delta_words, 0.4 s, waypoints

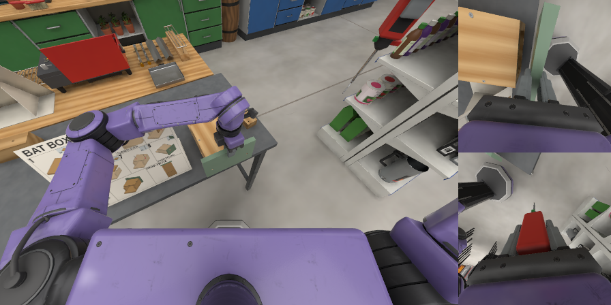R 346 112 387, 4 100 -3, 40 1 92, 46. L 1 471 276, 0 100 0, 46 0 -89, 17. Base. Head 0 60. Camera 637, 0 87 50, 100 0 0

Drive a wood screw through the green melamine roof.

R up 1 near 1 close 10 L left 4 down 35 away 19 tipaway 0 close 17 B500500500
